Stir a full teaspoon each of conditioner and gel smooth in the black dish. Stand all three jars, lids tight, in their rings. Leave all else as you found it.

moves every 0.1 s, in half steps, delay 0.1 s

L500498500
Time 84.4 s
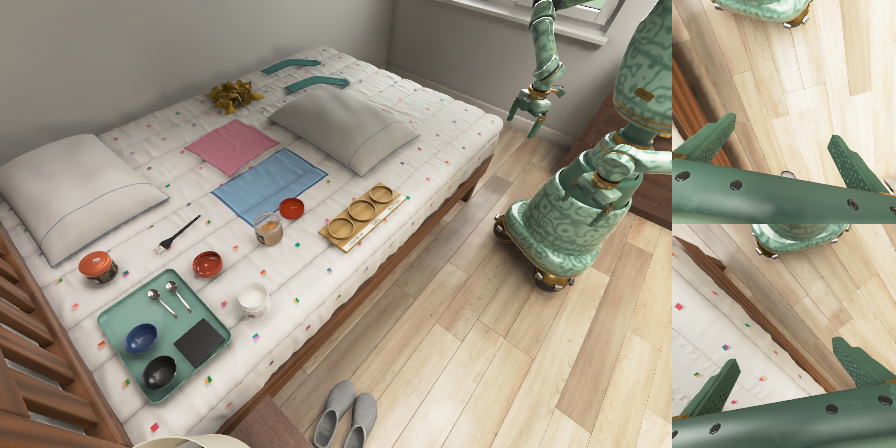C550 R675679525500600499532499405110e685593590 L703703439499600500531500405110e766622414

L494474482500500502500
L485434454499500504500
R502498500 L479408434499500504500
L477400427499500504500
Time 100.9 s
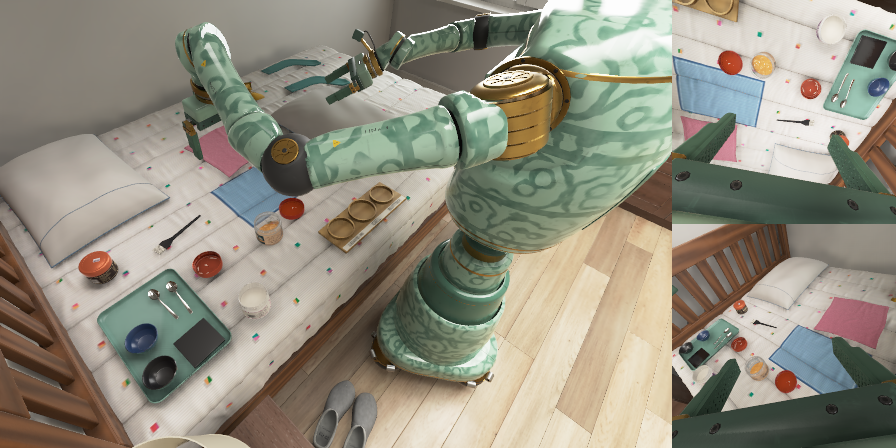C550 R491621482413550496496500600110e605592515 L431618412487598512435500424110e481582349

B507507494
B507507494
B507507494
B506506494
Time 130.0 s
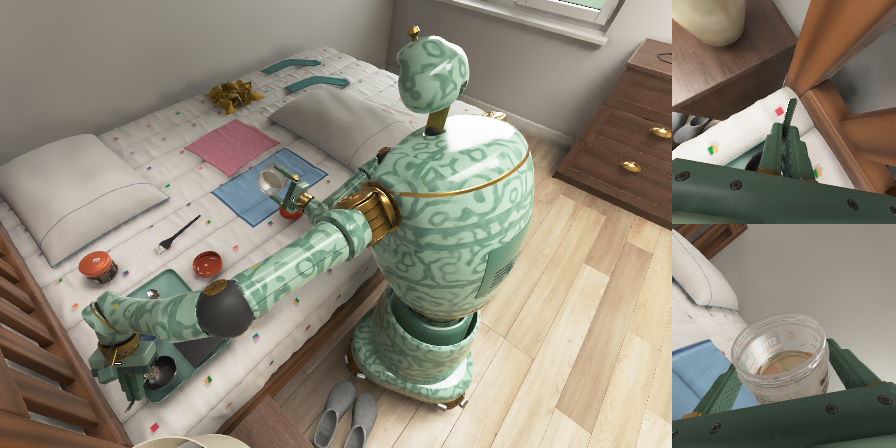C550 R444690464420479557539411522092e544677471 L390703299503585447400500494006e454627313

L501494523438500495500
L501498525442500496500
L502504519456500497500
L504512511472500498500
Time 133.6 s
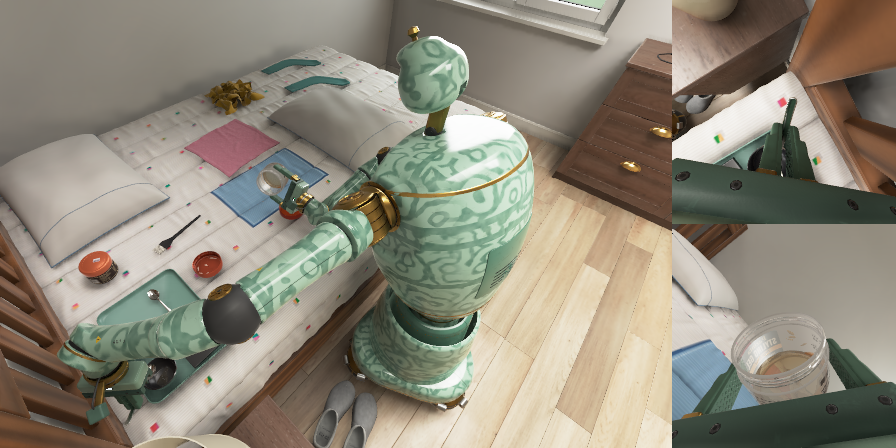C550 R444690464420479557539411522092e544677471 L390704295501598479400500494006e457625310

hold
hold
R496516483478486495500 L502454500
R492532463455472490500e506490528 L502410502
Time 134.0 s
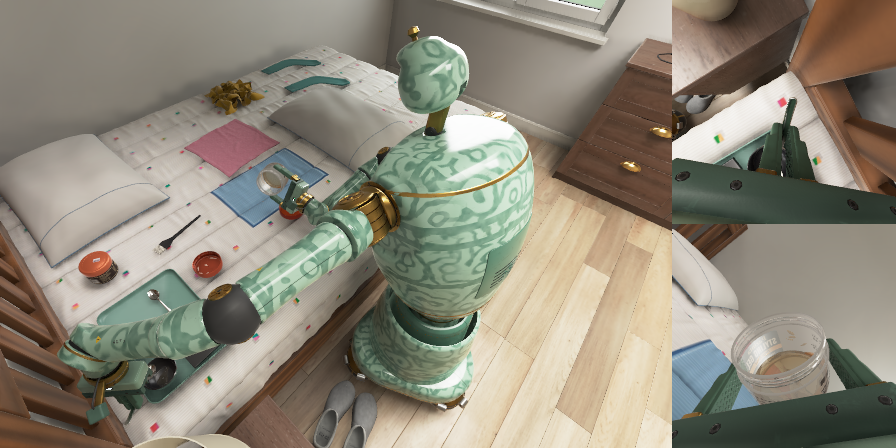C550 R444691463420480556539411524092e544677471 L390704295501598479400500494006e457625310

R493536456443466488500 L502388500
R492538453444466486500 L500392500
R490538451444466486500 L500394500
R492536451444466486500 L502398502
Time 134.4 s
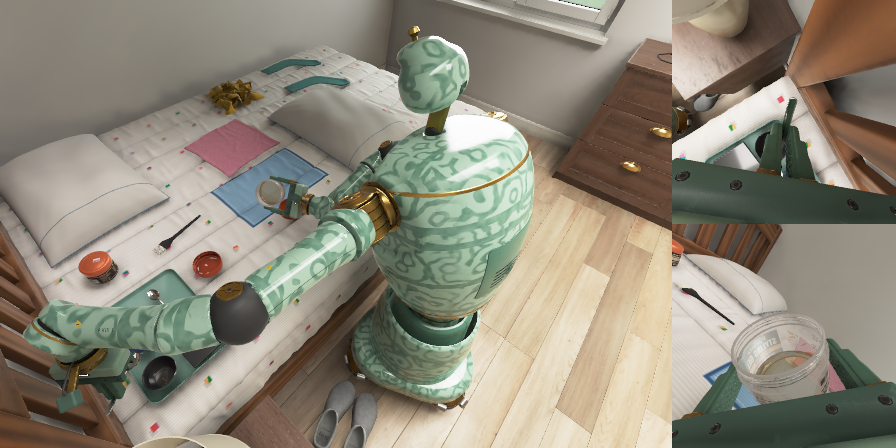C550 R441700453407511534517430569092e546675479 L390678295501598478400500494006e462617308

R495534450444466486500 L501418515502496500500
R495534450446466486500 L501452533506490501500
R495534450444464486500 L499510563509482504500
R496532450444464486500 L497560589513474505500
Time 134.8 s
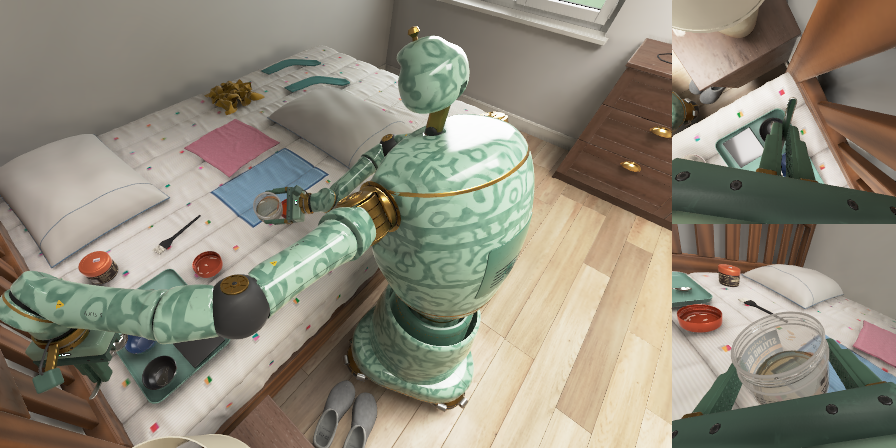C550 R440707443404526506494459591092e547673483 L390667300501598481401499489006e462614308

R497530448444466486500 L498586606517470506500
R498530453448468487500 L497590608517470508500
R500534469465480492500 L497588608517470508500
R500540490 L497586608517472508500
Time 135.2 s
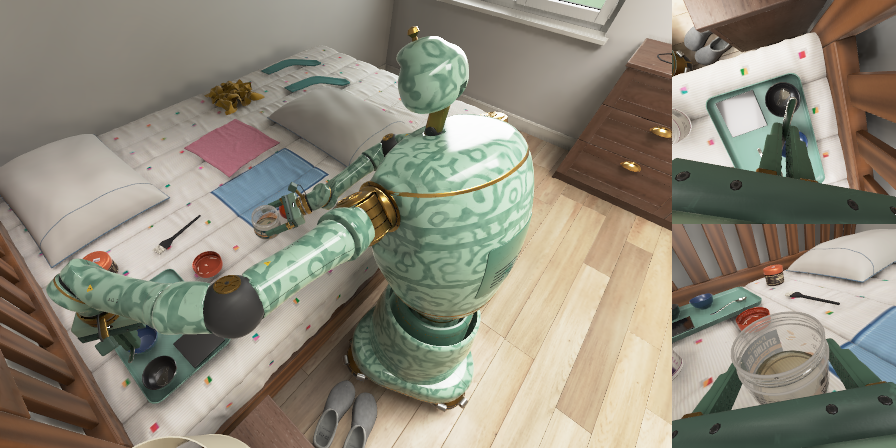C550 R439715433410531471469499595092e549675483 L389687325499600493406496465006e458618310

R500536498 L498586606517472508500
R502526498 L498586606517470508500
R502514500 L496586605517470508500
L495588607517470508500
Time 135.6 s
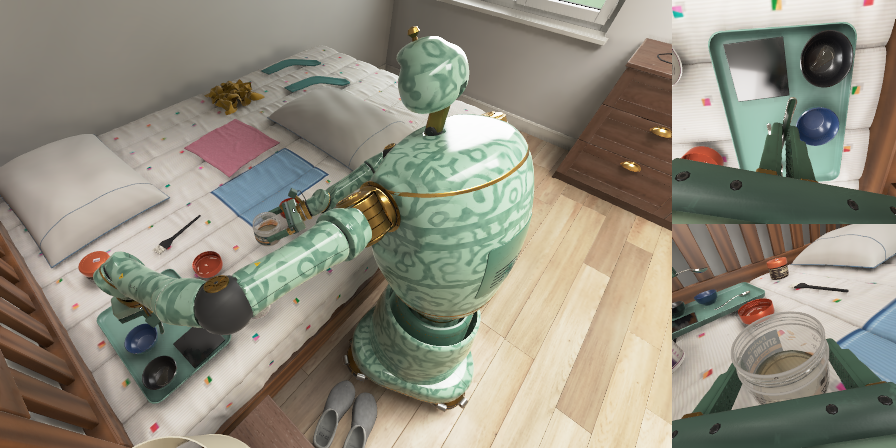C550 R439720432409530470469500595092e550679479 L388703345495600502415497448006e454624314

L495588607517472508500
L495584601514474509500
L494564564509484506500
L494544527
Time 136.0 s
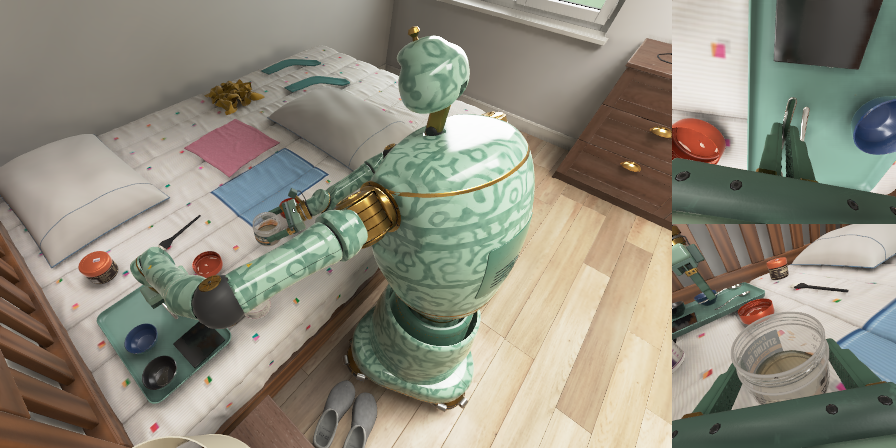C550 R439720432409530470469500595092e550680479 L387723367489599511427500431006e447638322

L495528505502498502500
L498524502
L500520500
L500514498
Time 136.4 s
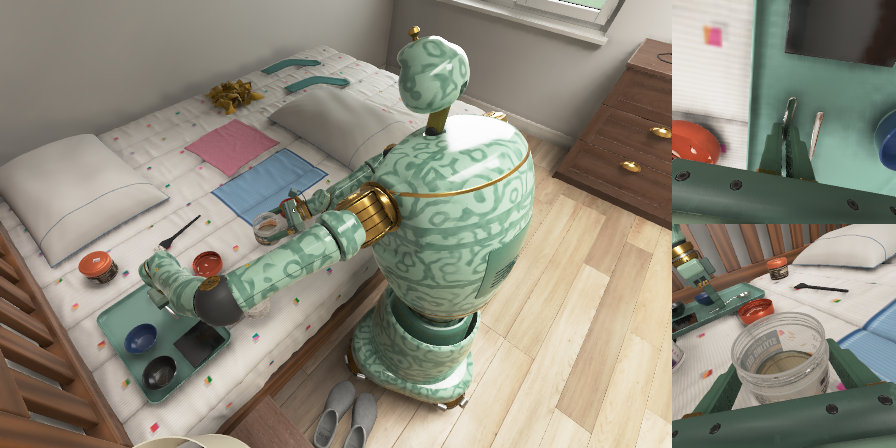C550 R439720432409530470469500595092e550680479 L387729368488599512428500431006e446641324

L500506500
L500502500
hold
hold
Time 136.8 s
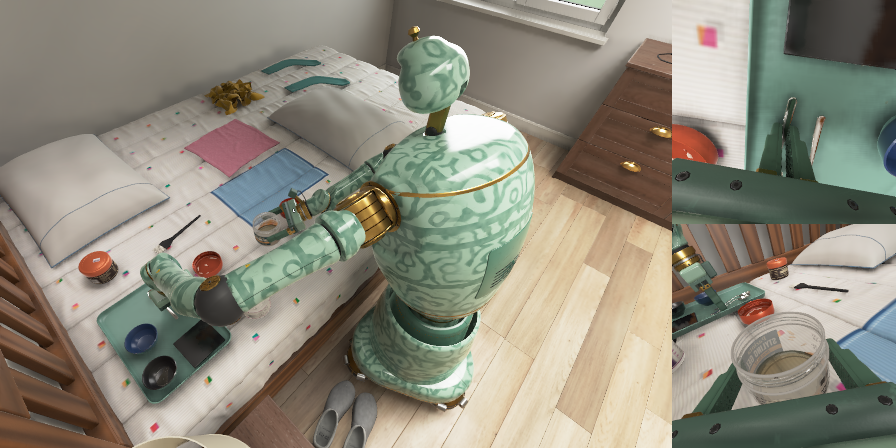C550 R439720432409530470469500595092e550680479 L386730368488599512428499431006e446641324

hold
hold
hold
R502508500500498498518 L500498500500500500515
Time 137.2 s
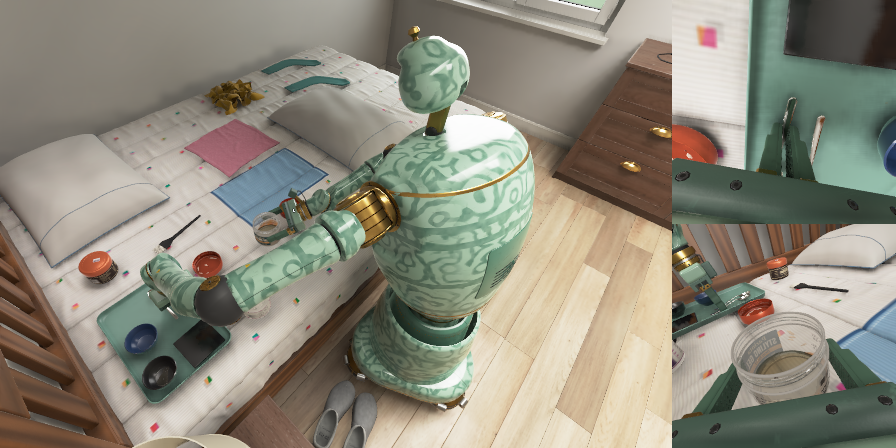C550 R439720432409530470469500595092e550680479 L387730368488599512428499431006e446641324

hold
hold
L500498500
R504496501 L500496500
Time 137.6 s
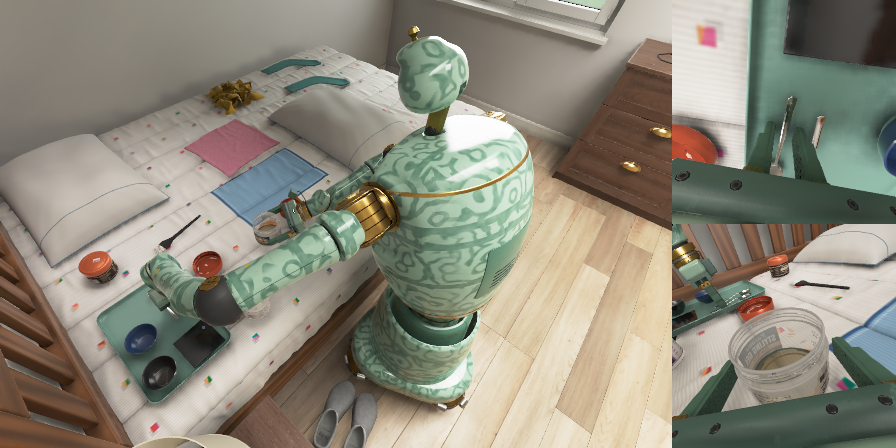C550 R439721432410531469468500595110e550680479 L386730368488599512428499431021e446641324

R519486508 L505474497
R538474514 L504448493500498500522
R552466515 L473440474500486500500
R552466515 L441454459500474500500
